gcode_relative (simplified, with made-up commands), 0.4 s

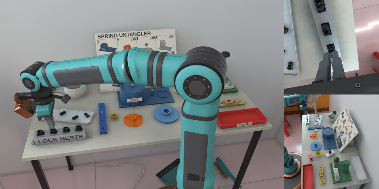R 442 431 89, 0 0 -100, -98 21 0, 6. Base. Camera -351 371 771, 74 -30 -60, -38 -93 0

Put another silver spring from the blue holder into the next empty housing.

G91 G1 X-0.1 Y0.4 Z-8.4 A0.0 B0.0 C0.0 S7.3
